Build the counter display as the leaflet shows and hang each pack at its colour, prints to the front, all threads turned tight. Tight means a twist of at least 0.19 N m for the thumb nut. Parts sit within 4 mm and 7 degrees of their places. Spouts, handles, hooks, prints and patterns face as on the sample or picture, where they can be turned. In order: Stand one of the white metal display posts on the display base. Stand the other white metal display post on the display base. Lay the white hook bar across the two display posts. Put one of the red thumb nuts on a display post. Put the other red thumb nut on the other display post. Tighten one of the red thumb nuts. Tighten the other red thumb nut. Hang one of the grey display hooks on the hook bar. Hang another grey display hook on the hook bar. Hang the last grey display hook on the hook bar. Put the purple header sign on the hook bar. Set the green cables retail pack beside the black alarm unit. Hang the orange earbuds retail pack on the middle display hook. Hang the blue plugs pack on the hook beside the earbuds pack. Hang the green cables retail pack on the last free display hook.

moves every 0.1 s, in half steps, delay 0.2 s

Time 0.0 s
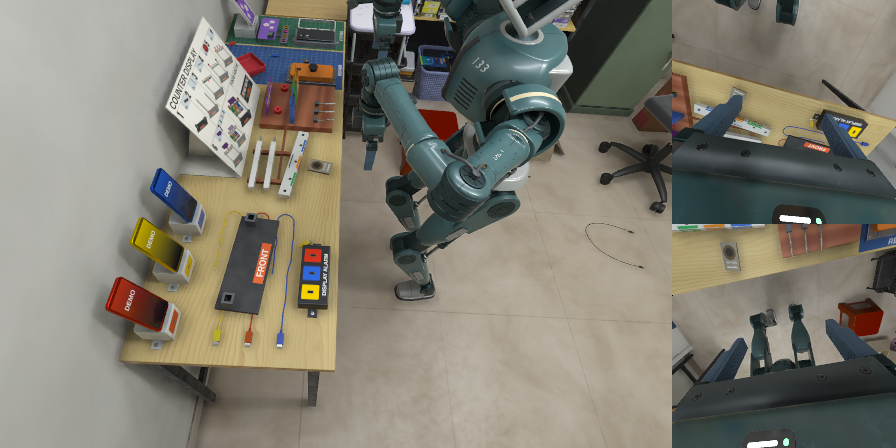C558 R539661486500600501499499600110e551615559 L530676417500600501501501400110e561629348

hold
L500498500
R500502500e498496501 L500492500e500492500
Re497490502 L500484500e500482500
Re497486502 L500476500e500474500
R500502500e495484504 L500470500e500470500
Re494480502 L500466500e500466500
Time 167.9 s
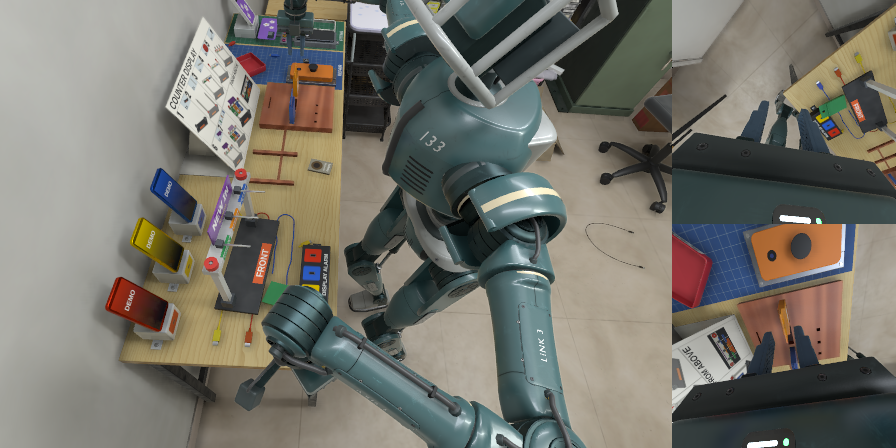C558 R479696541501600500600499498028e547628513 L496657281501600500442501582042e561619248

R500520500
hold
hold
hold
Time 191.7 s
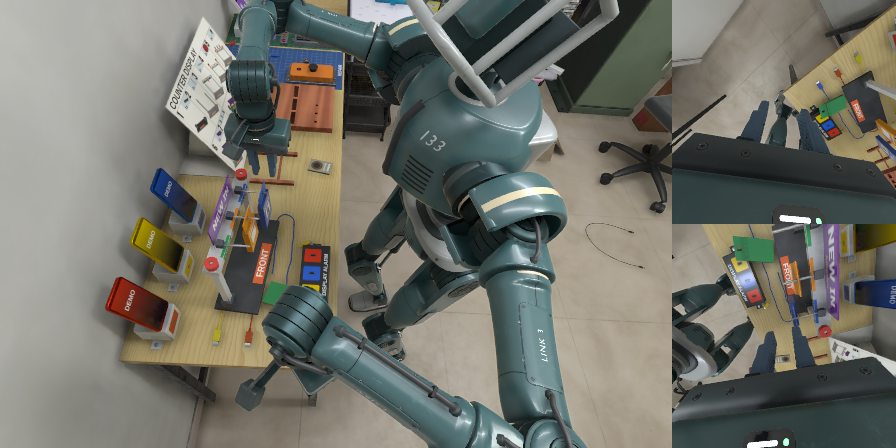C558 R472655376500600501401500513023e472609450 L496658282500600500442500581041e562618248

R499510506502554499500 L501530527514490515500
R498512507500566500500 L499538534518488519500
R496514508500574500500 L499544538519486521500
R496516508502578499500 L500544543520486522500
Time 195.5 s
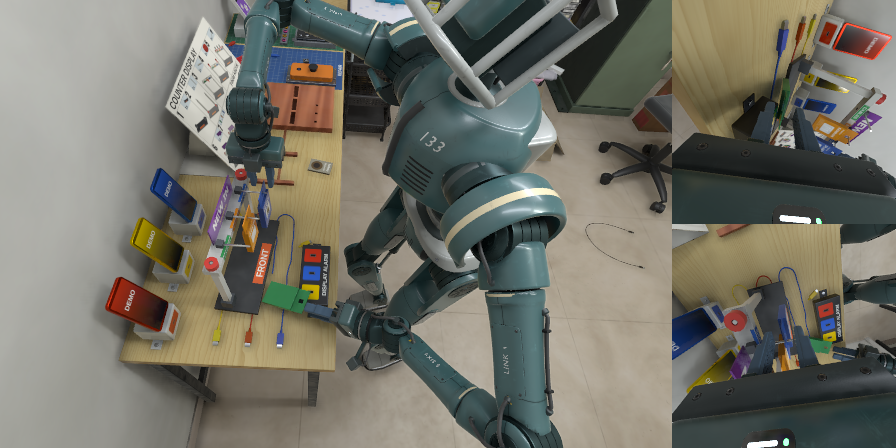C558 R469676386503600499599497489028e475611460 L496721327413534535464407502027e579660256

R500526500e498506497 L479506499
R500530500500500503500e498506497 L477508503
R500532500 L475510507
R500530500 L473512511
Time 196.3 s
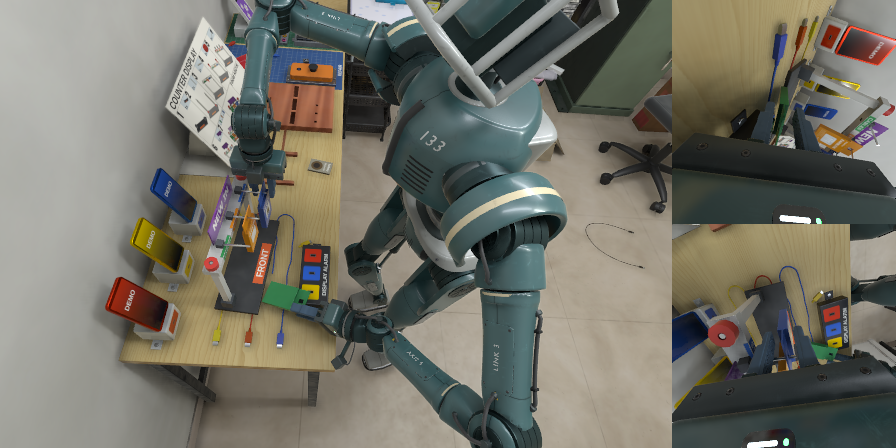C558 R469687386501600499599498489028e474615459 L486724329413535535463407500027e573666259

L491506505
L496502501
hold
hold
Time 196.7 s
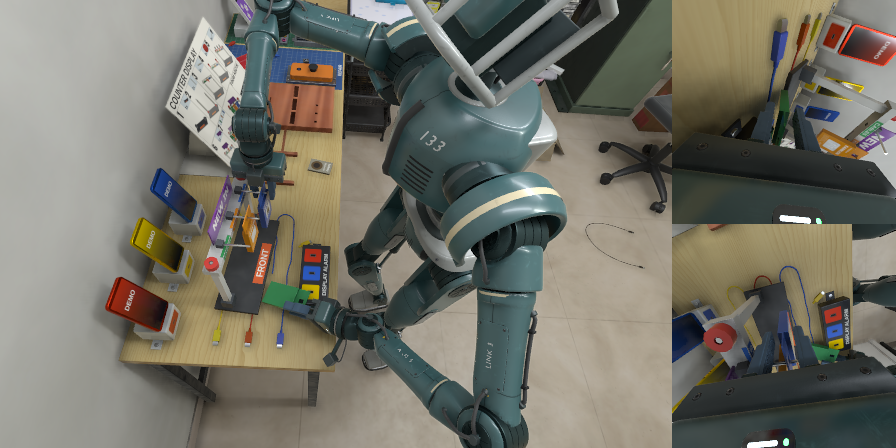C558 R469687386501600499599499489028e473615459 L483726330413535535463407500027e572668261

R500500500500500500497 L500500500500500500497
R500500500500500500496 L500500500500500500496
L500500500500500500497
R500500500500500500497
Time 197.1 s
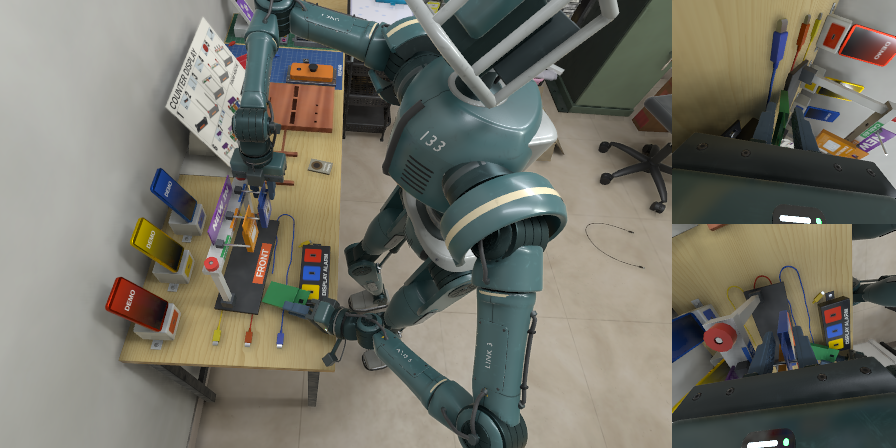C558 R469687386501600499599499489024e473615459 L482726330413535535463407500023e571668260

L500500500500500500497
R500500500500500500497
L500500500500500500497
R500500500500500500497
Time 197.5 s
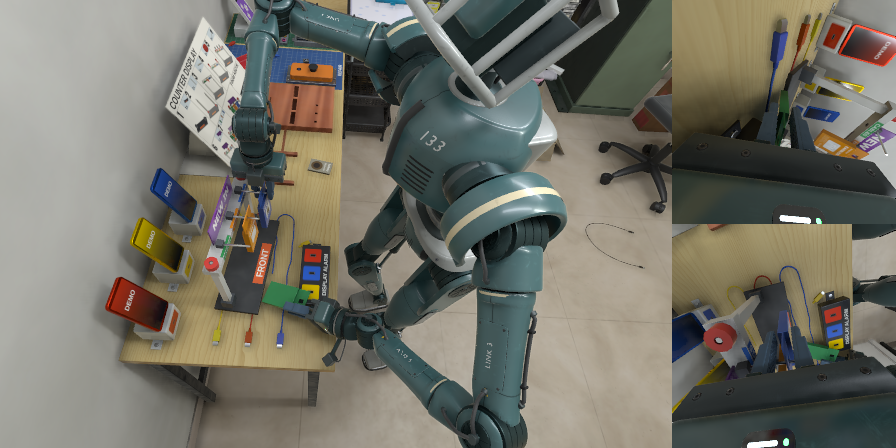C558 R469687386501600499599499489018e473615459 L482726330413535535463407500018e571668260

L500500500500500500497
R500500500500500500497
hold
hold
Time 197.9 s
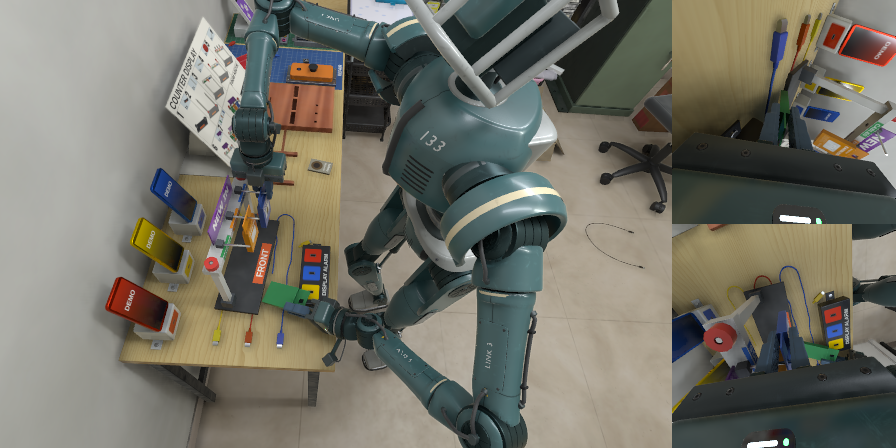C558 R469687386501600499599499489013e473615459 L482726330413535535463407500013e571668260

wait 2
R500496500 L500494500
R498492501501500502500 L500488500
R494492502 L500478500
R488494501 L500470500
R483498501502500499500 L498466501499500498500
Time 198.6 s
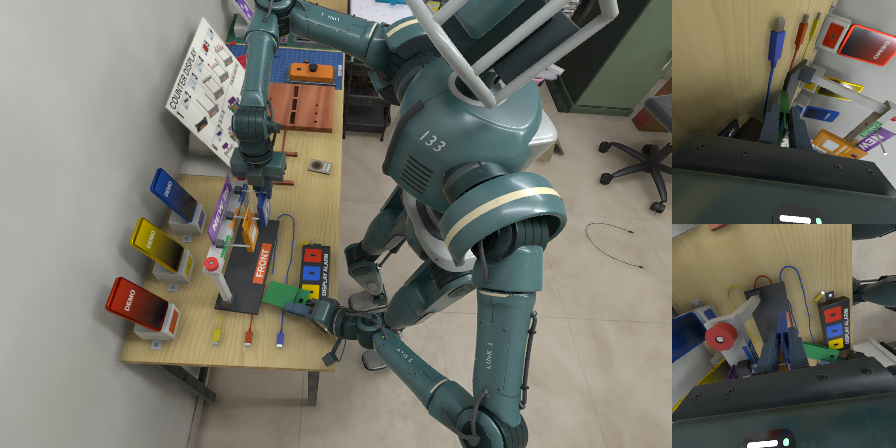C558 R468686386501600500599499489013e474615459 L482724330413535535463407500013e572667260

R481502502 L498468501498500497500
R487506503 L496472501497500492500
R491508502 L495478504496498488500
L494478505494498482500
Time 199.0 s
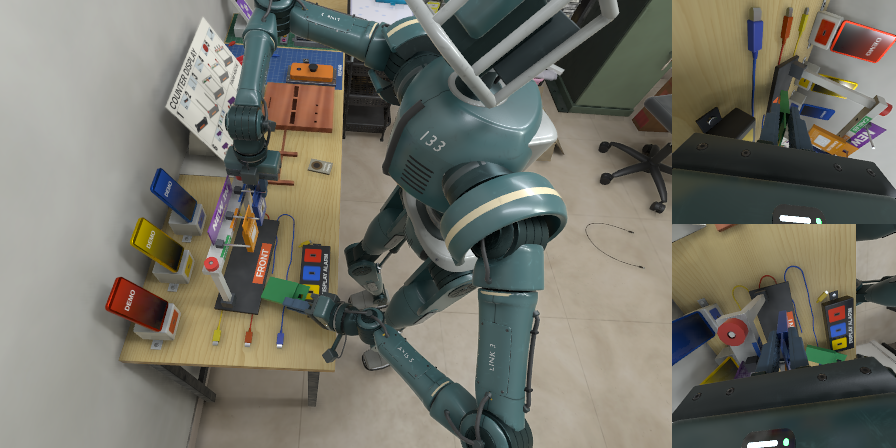C558 R465686386501600500599499489013e473615459 L482718330413536534462408501013e571664258

L492478506494498476500
L492474506491496472500
R500500500500500500509 L493472508491496469500
L492470509490496467500e435462498
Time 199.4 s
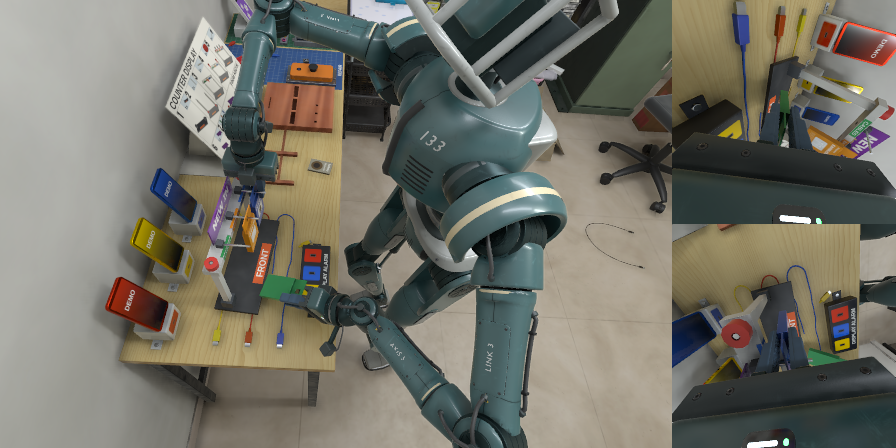C558 R464687386501600501599499489013e473616459 L481713331418548532451413504013e565659255

L492470509490496467500
L493470508489496466500
L495470506489496466500
L493470508490496467500
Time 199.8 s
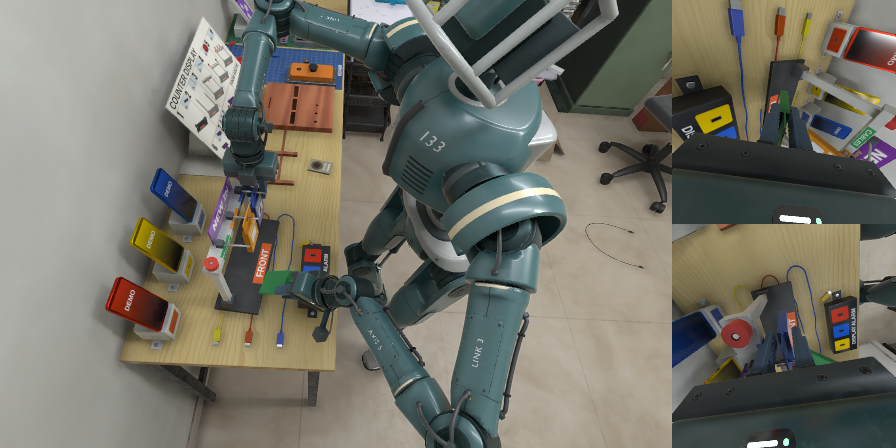C558 R464687386501600501599499489022e473616459 L479706333433570524429430510013e548649255

L493468508490496467500
L493468508490496467500
R500498500 L495466509490496467500
R502490499 L495466506490496467500
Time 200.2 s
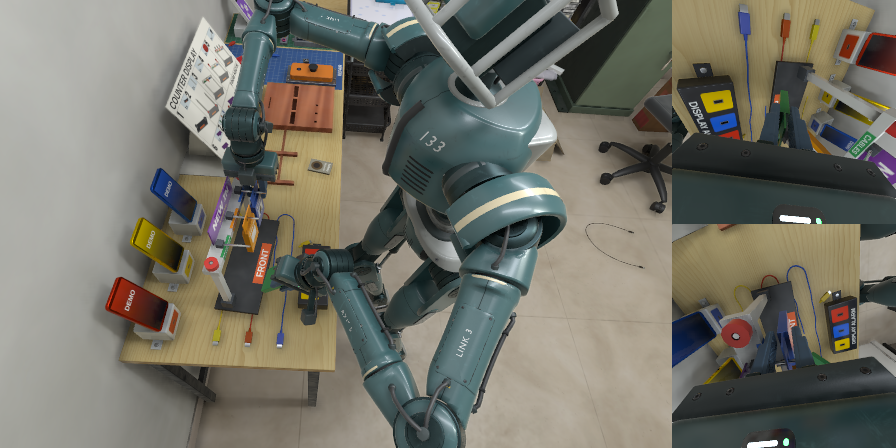C558 R464687386501600501599499489022e473616459 L478700335449585517416447512013e539644258

R502478499 L495466506490496467500
R501458502 L493464508490496467500
R501442504 L495466509490496467500
R507434512e512464516 L496468508491496472500e457470536
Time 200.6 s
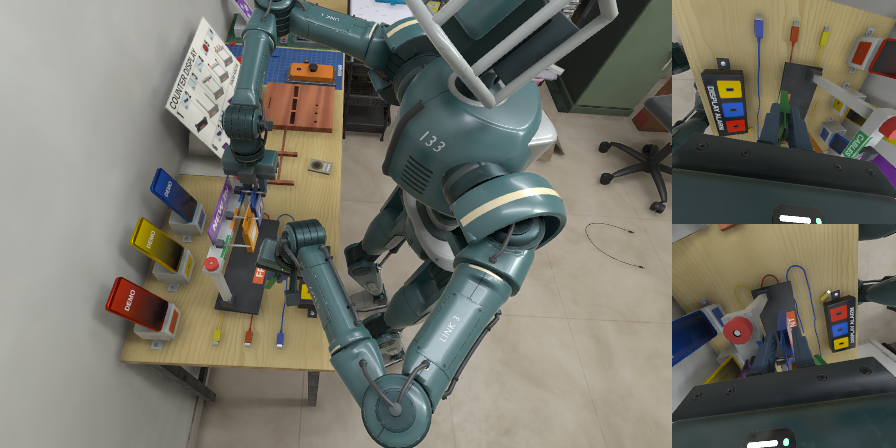C558 R464685386501600500599499489022e473615459 L477692337471595509405470513013e527637264

R514438525 L496472505492496476500
R520446542 L495476504492496481500
R525456559 L491482505496498485500
R531464569 L484490505498500491500
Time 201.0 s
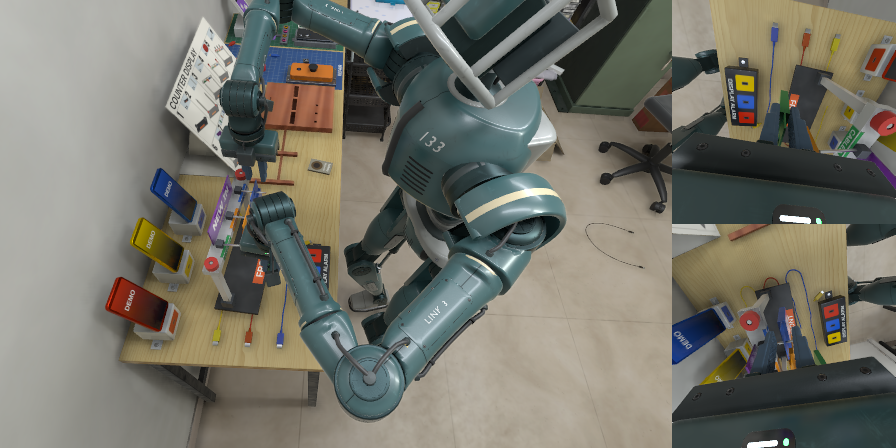C558 R466670390501600500599499489022e477607465 L476685338494600501401494512013e516631273

R532470567500500500500 L480496503499500496500
R526476556 L481498502
R518482539 L484500502
R509490521 L490500500
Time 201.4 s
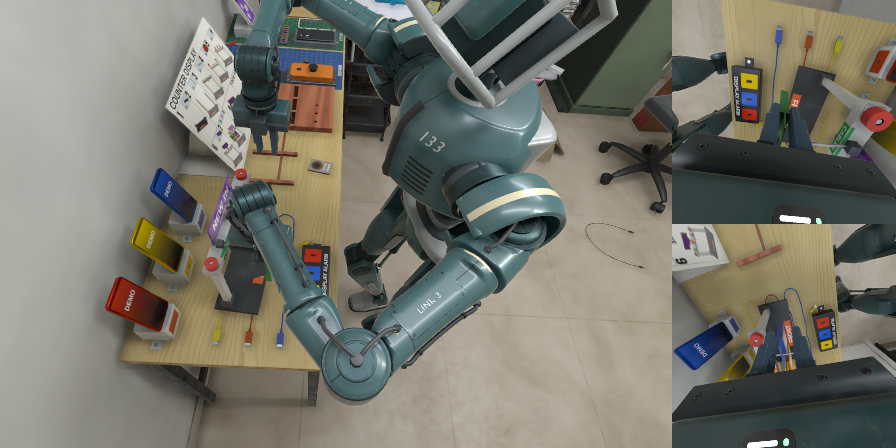C558 R473663404501600500599499489022e485606479 L473683339501600500401501511013e513630276

R503496508
hold
L500500500
hold
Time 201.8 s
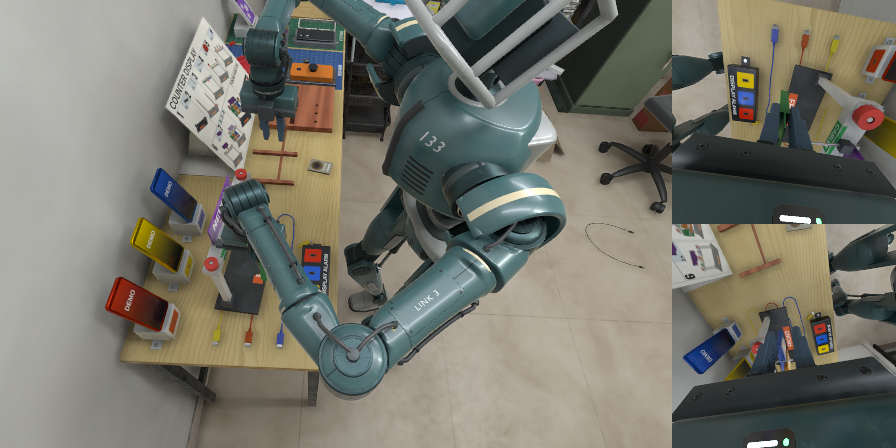C558 R474661408501600500599499489022e487607482 L471683340500600500401500512013e513630277

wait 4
L496500501
L490500500
L487498500
L484498499503500500500
L482498499
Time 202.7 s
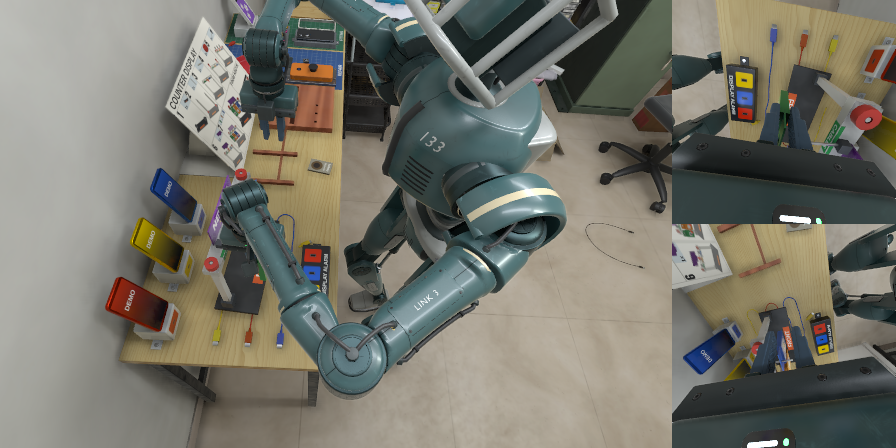C558 R474661408501600500599499489022e487607482 L470683340500600500401500511013e512630278

L480500500503498500500
L480500503
L477502503
L477504503
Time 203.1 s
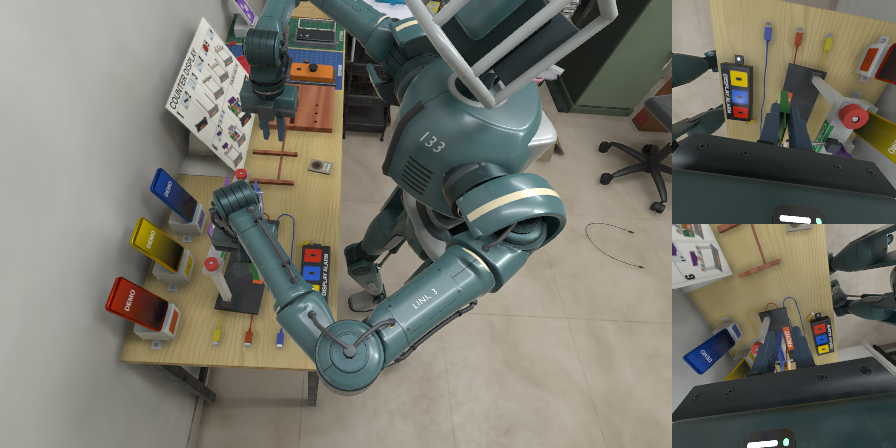C558 R474661408501600500599499489022e487607482 L466683340500600502401500511013e511630279

L474504502
L476504501
L480504503
L488506501
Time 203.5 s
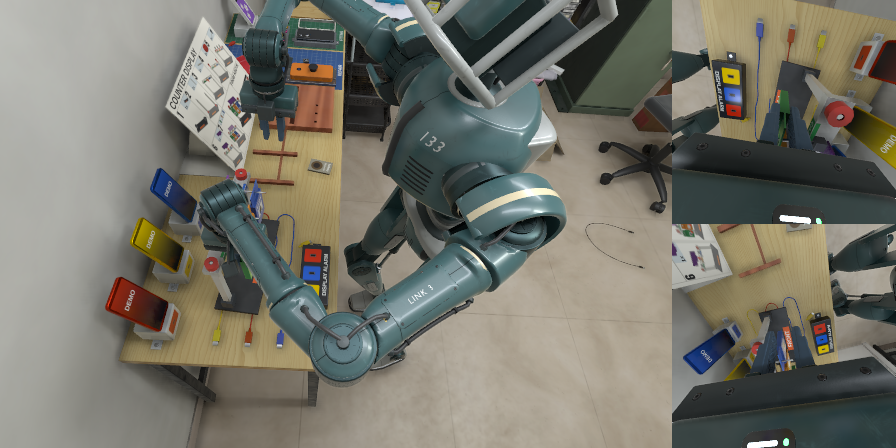C558 R474661408501600500599499489022e487607482 L461683340500600502401500511013e510630281

L494508499
L497506500
L498504501
hold
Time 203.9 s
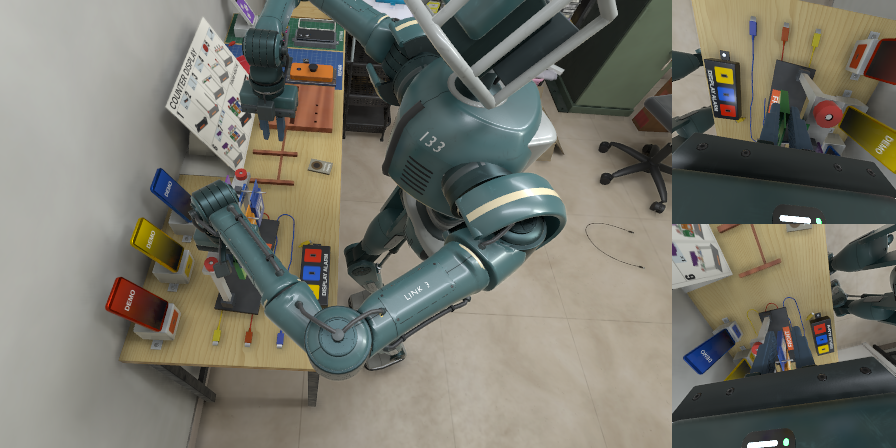C558 R474661408501600500599499489022e487607482 L458685341500600502401500511013e509631283

hold
hold
L500500500500500500510
hold
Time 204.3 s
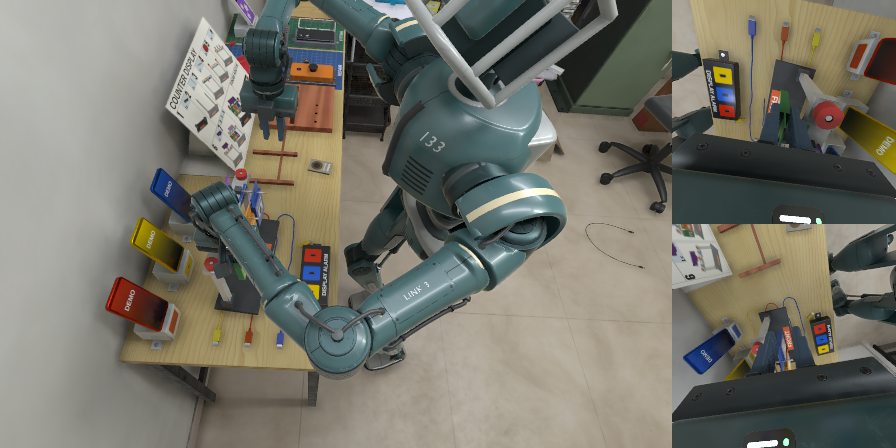C558 R474661408501600500599499489022e487607482 L458685341500600502401500511013e508631283

hold
hold
L500492500
L500480500
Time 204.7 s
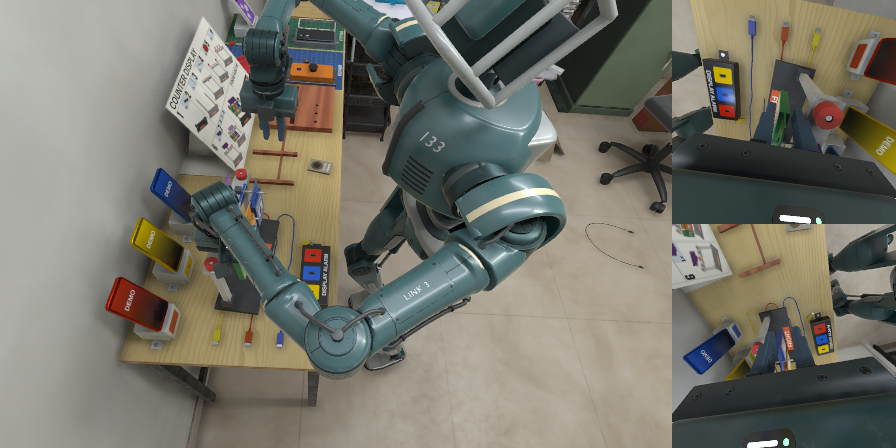C558 R474661408501600500599499489022e487607482 L458685341500600502401500511023e508631283

L500460500
L503436500e499462498
L506420501
L512414499
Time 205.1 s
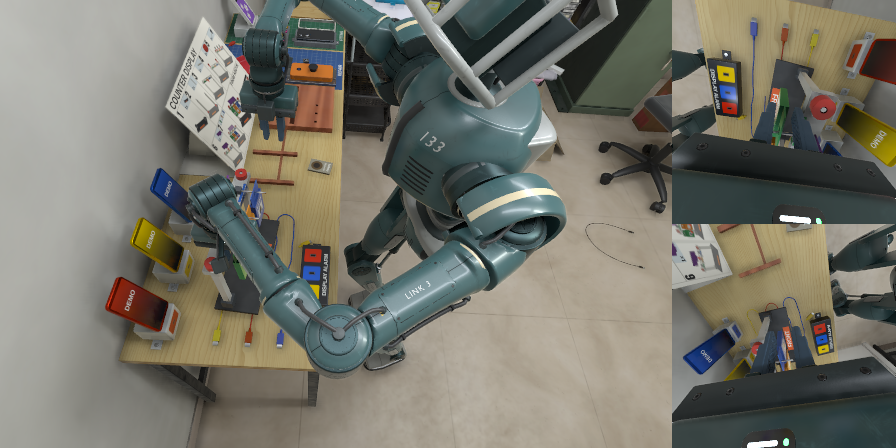C558 R474661408501600500599499489022e487606482 L458677341500600502401500511023e508627283

L518420496
L520428497
L516446498
L510468500
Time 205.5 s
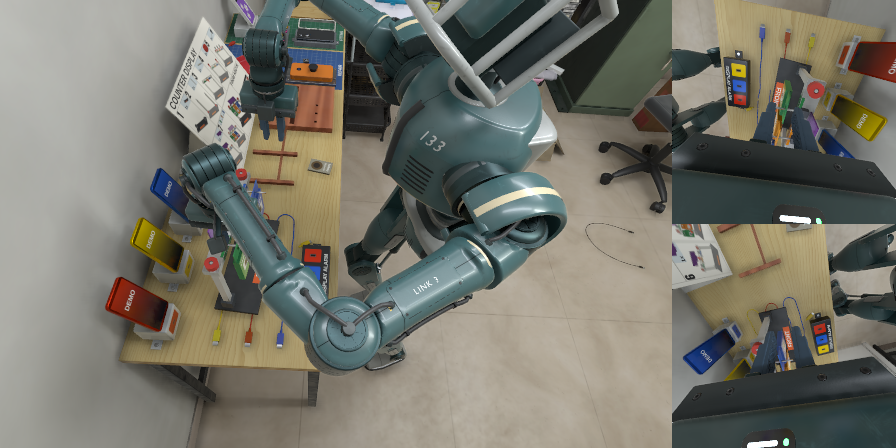C558 R474661408501600500599499489022e487606482 L461661340500600502401500511023e509621282

L506486501
hold
hold
hold
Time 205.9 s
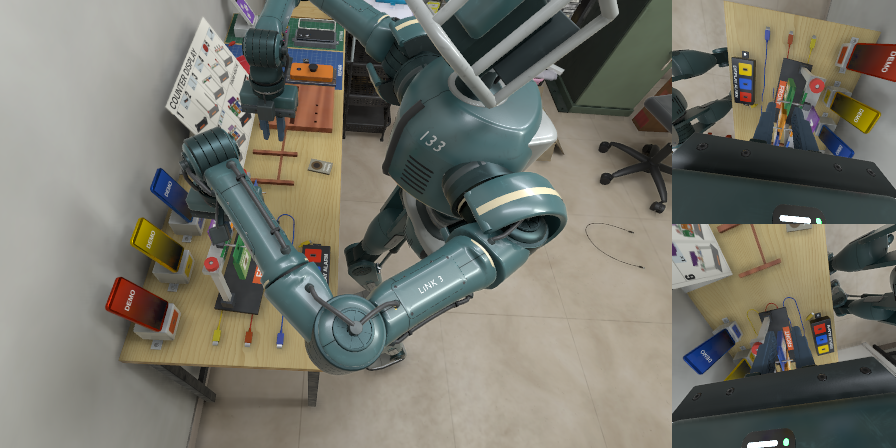C558 R474661408501600500599499489022e487606482 L463655340500600502401500511023e509617282

R497504492 L497506500
R491512482 L496514501
R485522464 L493528501
R478528449 L490540500
R473534440 L487548500
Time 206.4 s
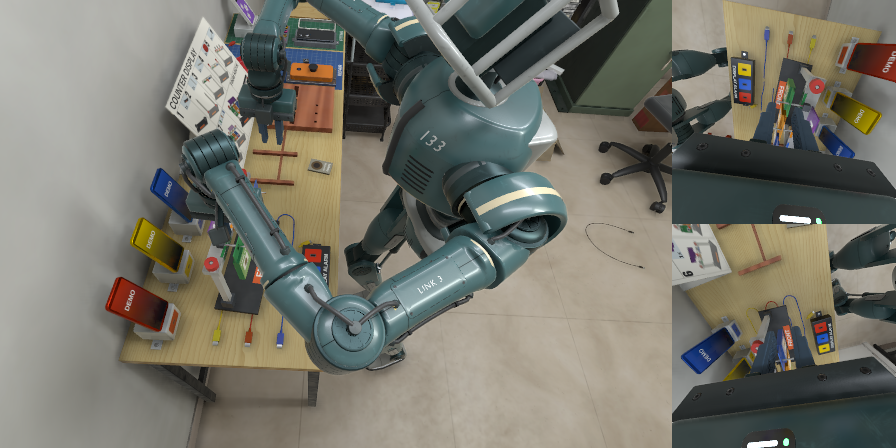C558 R473663404501600500599499489022e484607478 L462658340500600502401500511023e509618282

R471538437e466504437 L486550498e497516502
R475536441 L487548500
R479534450 L490544500
R485534468 L494542502
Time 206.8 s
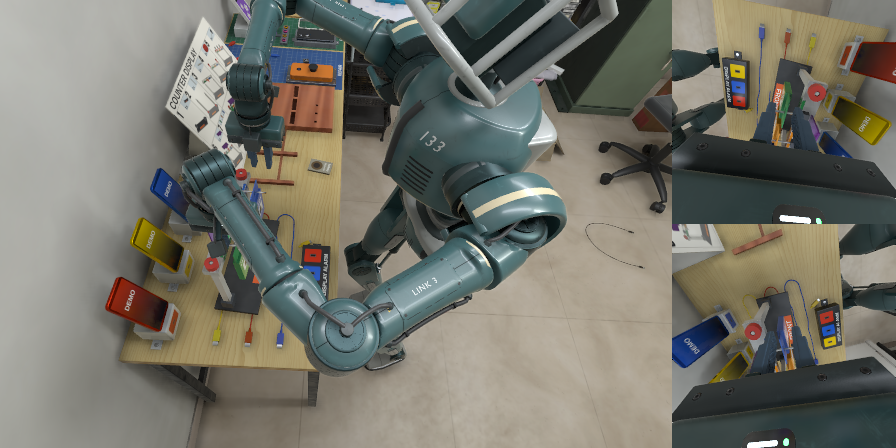C558 R467670393501600501599499489022e478608468 L460667340501600502401500511023e509622282

R492536483 L496540501
R497536492 L498536501
R499536498500502500500 L500536500
R498534501 L500534500
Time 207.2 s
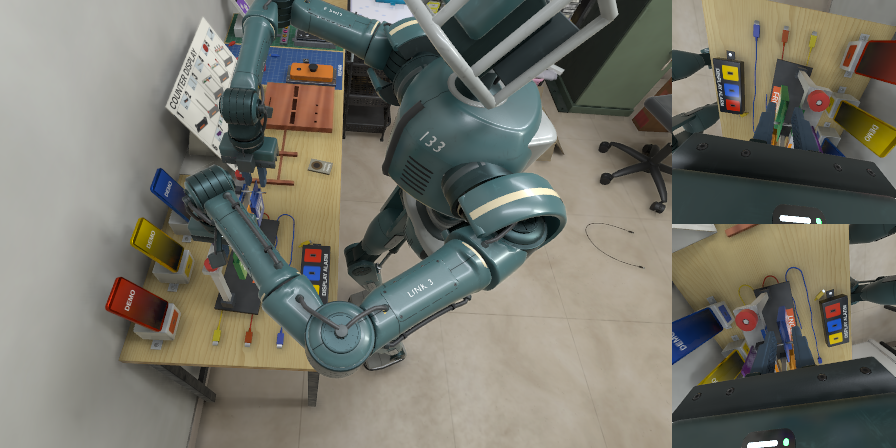C558 R465679386501600501599499489022e474612459 L458677340500600502401500511023e508627283

R500532500 L502532499
R500524500 L502522499
R500512500 L500514500
R500506500 L500506500
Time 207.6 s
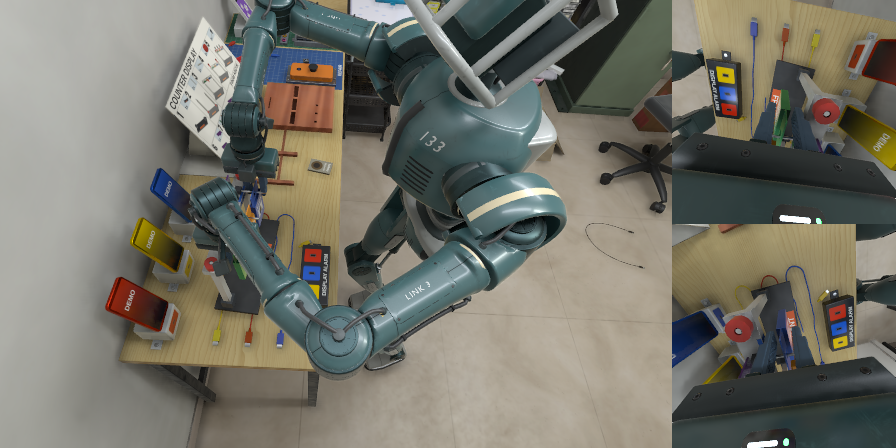C558 R465685386501600501599499488022e474614459 L458683340500600502401500511023e509630283

hold
hold
R500498500500500500497 L500498500500500500497
R500498500500500500496
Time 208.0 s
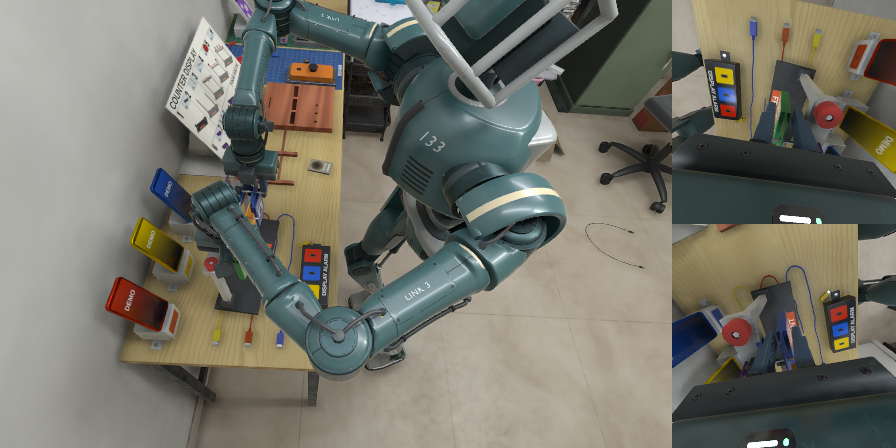C558 R465686386501600501599499488022e473615459 L458684340500600502401500511023e509631283

R500500500500500500497 L500500500
L500500500500500500497
R500500500500500500497
L500500500500500500497
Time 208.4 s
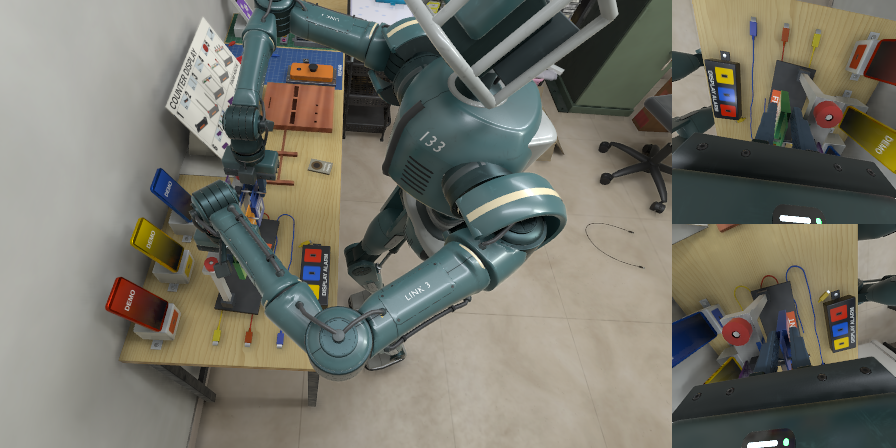C558 R465686386501600501599499488016e473615459 L458684340500600502401500511017e509631283

R500500500500500500497
L500500500500500500497
hold
hold
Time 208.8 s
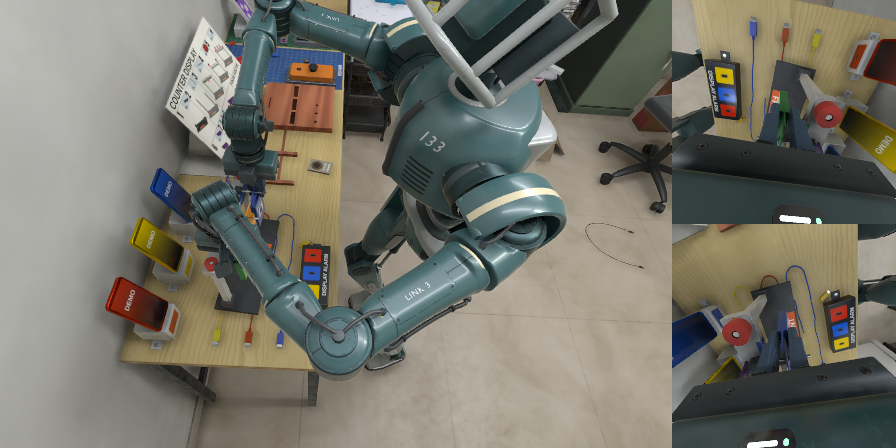C558 R465686386501600501599499488013e473615459 L458684340500600502401500511013e509631283

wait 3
R502498499500500500510 L502500499500500500510
hold
L500500500
hold
